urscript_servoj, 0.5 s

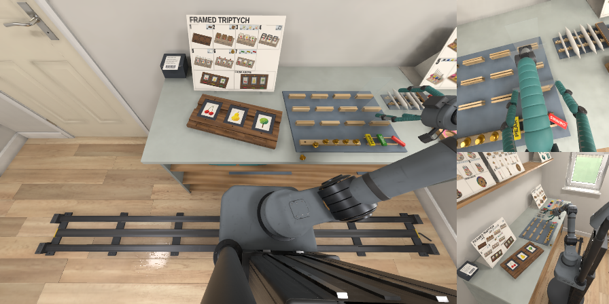R joints 76 -9 26 92 41 65 -148, 475 -496 97, 76 2 -65, 34 -86 38, 113. Torso joints 549. Base. Camera 4 171 564, 47 1 -89, 3 -100 0
servoj([1.3225, -0.1618, 0.4571, 1.6115, 0.7116, 1.1389, -2.5866])
rq_move(30)
set_torso([0.549])
set_base([0.000, 0.000, 0.0000])

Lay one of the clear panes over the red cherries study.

servoj([1.3225, -0.1618, 0.4576, 1.6121, 0.7122, 1.1386, -2.5875])
rq_move(52)
